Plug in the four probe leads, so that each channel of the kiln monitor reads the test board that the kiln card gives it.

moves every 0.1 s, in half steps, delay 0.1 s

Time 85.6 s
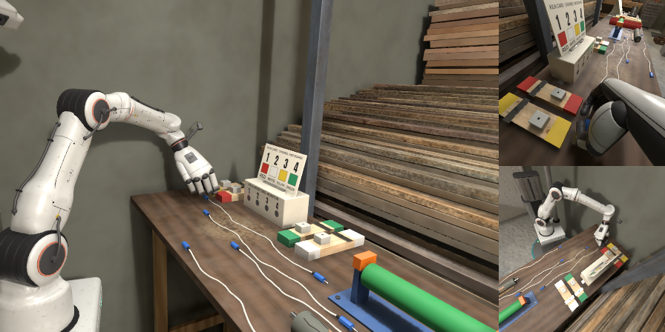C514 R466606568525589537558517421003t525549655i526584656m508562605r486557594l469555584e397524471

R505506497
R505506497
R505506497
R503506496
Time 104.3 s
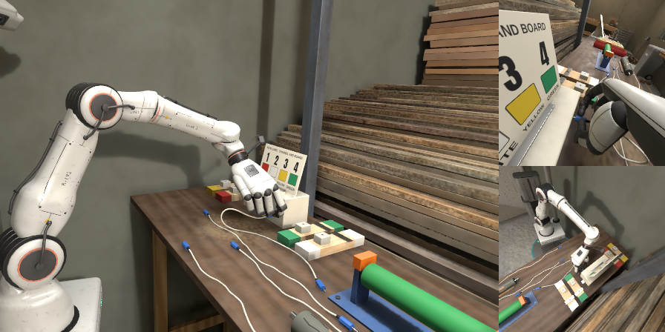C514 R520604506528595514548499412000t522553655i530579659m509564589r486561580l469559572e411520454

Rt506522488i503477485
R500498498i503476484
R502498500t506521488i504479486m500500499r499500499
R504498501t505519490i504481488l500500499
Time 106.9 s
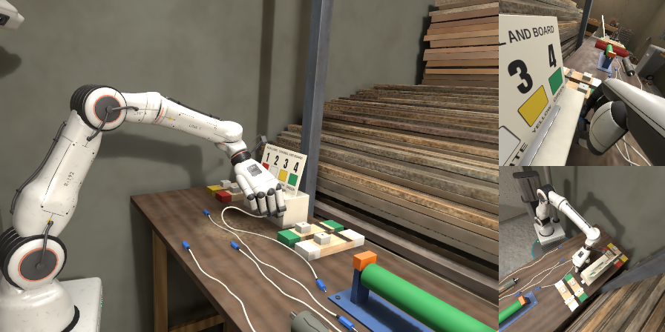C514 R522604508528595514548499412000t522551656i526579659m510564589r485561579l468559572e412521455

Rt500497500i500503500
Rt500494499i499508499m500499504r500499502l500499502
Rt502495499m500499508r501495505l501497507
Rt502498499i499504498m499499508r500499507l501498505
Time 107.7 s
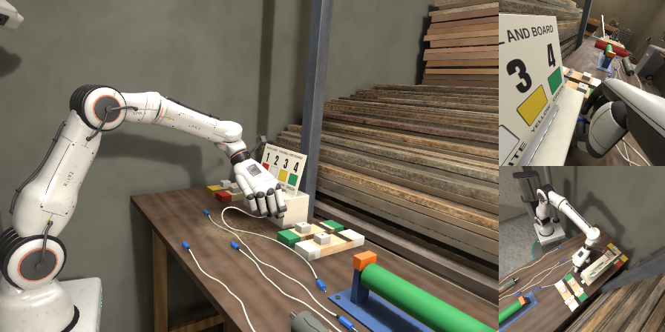C514 R522604508528595514548499412009t524546654i525588657m509563600r486558588l469556581e412520455

R483472490t501497500l501500502
R485472490m500500503
R491484493m500500502
R497496495t500499500m500499502
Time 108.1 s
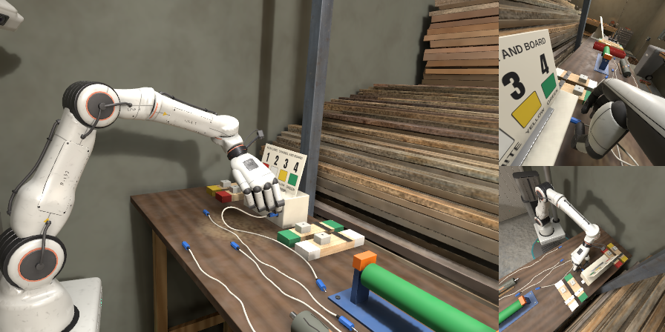C514 R519598506528595515548499412013t525542654i525591657m509563603r486557594l470556585e409518452

Rm500499502
hold
R498496498
R498486498e502488502
R500470498e502472502
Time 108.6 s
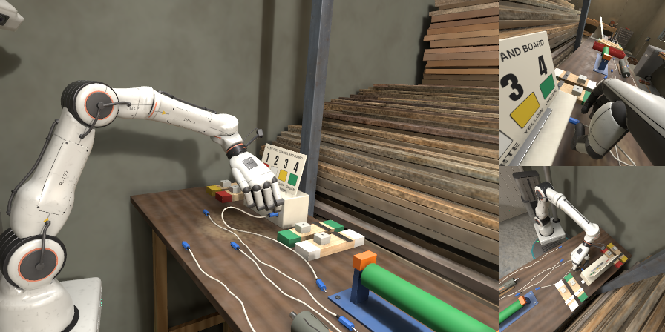C514 R518598506528595514548499412014t525541654i525591657m509561605r486557594l470556585e409518452

R500454498e500460500
R498446498e500458500
R498446498e500458500
R498454498e500460500
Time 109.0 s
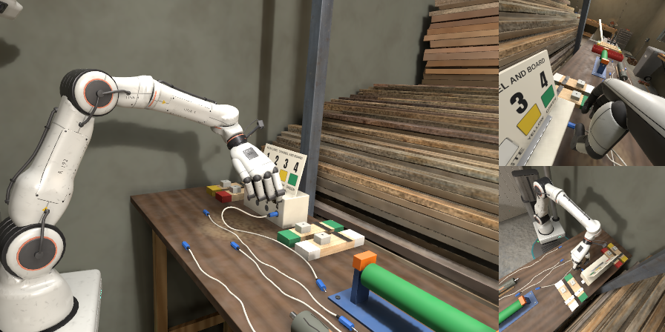C514 R519588506528595514548499412014t525541654i525591657m509561605r486557594l470556585e409509452

R498460498e500462500
R498462498e500462500
R498468498e502462502
R498482498e502470502
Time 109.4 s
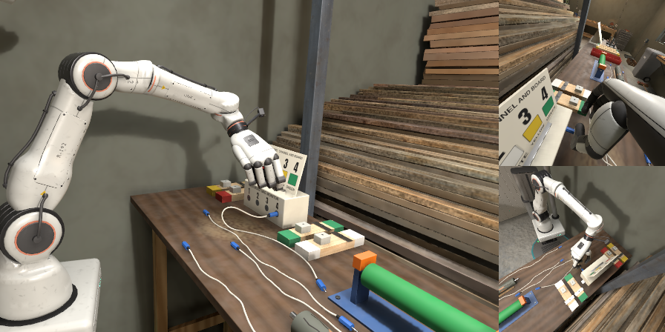C514 R519579506528595514548499412014t525541654i525591657m509561605r486557594l470556585e409500452

hold
hold
hold
hold
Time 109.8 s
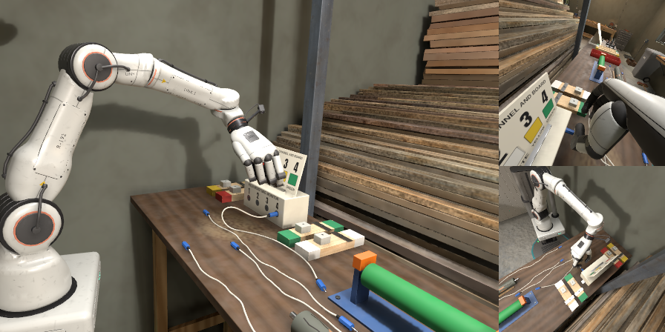C514 R519579506528595514548499412014t525541654i525591657m509561605r486557594l470556585e409499452

R499488494500502500500t500499500i500501500
R500478488500506500500i499502500
R504468474500514498500
R510466459500526498500t499498500
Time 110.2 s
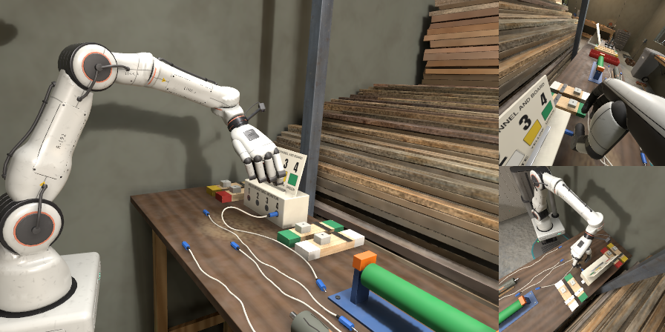C514 R519576505528595513545499411015t525541654i524593657m509561605r486557594l470556585e409498452

R516474442498536498500
R524488431498544498500i500502499
R531502422499550496500t500499500
R534512416497552495500t500499500i500502500
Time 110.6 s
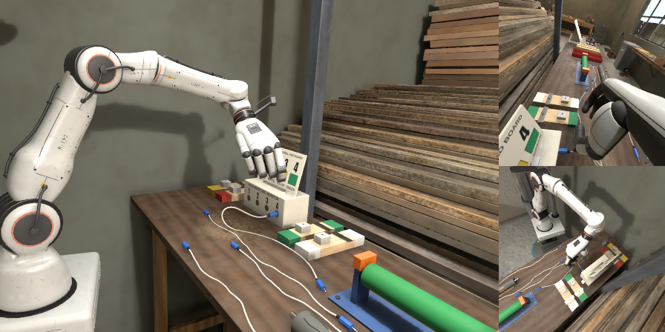C514 R522571493533594506523498403017t524539654i524594657m509562605r486557594l470556585e413500453

R537524414497552495500
R539530413499550496500
R539534413498550498500
R537536412496550497500
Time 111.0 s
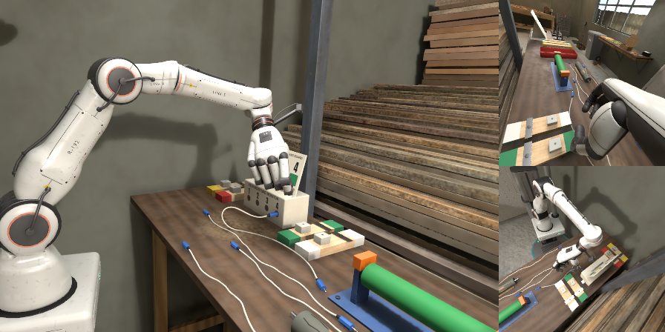C514 R531576472535593490480497402019t524538654i524596657m509562605r486557594l470556585e428508455

R537542412497550495500
R537544412499550496500
R537548412499550496500
R535550414497548495500
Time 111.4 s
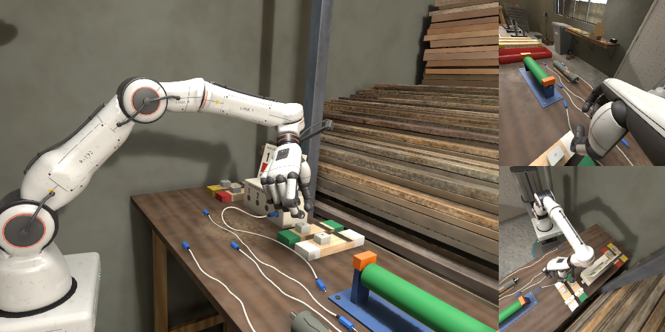C514 R539586453531592476445497417019t524538654i524596657m509562605r486557594l470556585e443520454

R533556414497550495500
R530558419499548496500
R520558428499542496500
R512552441499534496500
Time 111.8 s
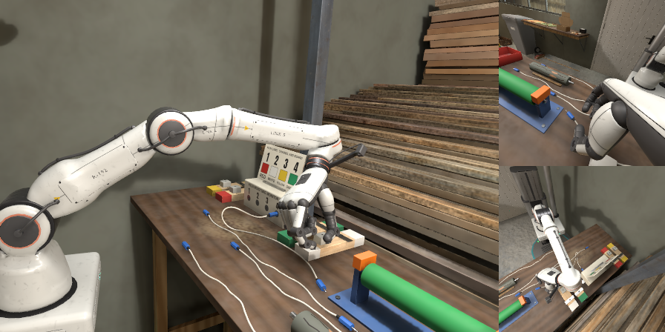C514 R545596437524591466421498439019t524538654i524596657m509562605r486557594l470556585e456534450

R503538462498520498500
R499522480500508498500
R497506493500502498500
hold
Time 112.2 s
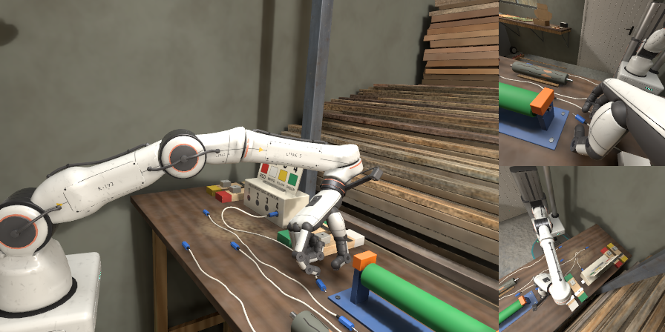C514 R546606427519590462411499454019t524538654i524596657m509562605r486557594l470556585e462543446

R498498500500500500500
hold
hold
hold
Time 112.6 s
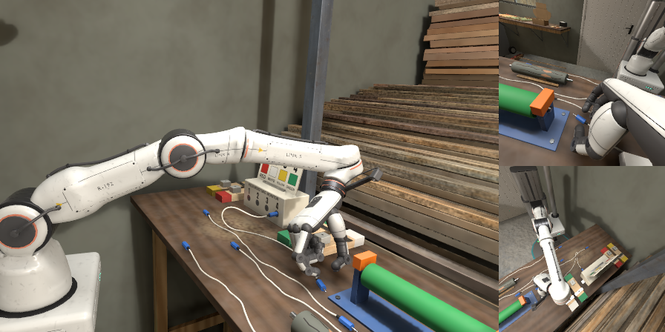C514 R546606427519590462411499455019t524538654i524596657m509562605r486557594l470556585e462543446

hold
R498498502
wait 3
R496500499t500502500i500498499
R494504497500498500500t500504499i500496498m500500497r500500498l500500498
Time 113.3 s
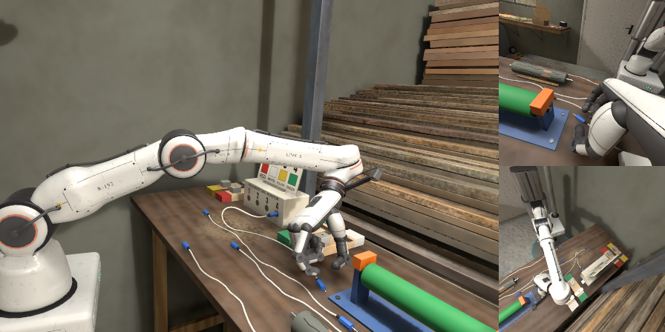C514 R546606428519590462411499455019t524538654i524596657m509562605r486557594l470556585e462543446

R492506497t500501500i500499500m500501500r500500501l500499500
R492508497500496500500t500502500i500499500m500500499r500500499l500500499
R492508497t500500501i500499501m500500502r500500501l500500501
R492508497500496500500t500499500i500499500
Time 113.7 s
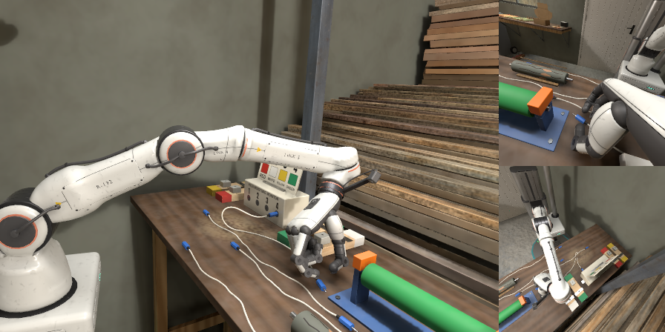C514 R546607427519590462412499453016t524541654i524594656m509562604r486557594l470555584e461541446

R492506497t500501499i500497499m500500499r500500499l501500499
R492508497500498500500t500499500i500500501m500500501r500500501l501500500
R492508497500496500500t500502500i500498500m500500499r500500499l501500499
R494506497m500500501r500500501l500500501
